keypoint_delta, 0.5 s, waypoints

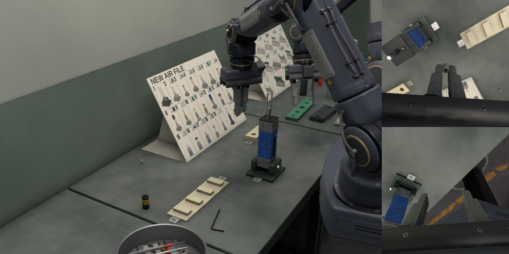R 362 540 1399, 4 94 -34, 99 0 13, 55. L 135 493 1239, 0 100 0, -93 0 -36, 9. Base. Camera 721, -1 41 91, 100 2 0

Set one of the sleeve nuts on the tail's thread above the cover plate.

R500500500 L592491536506500509492500490
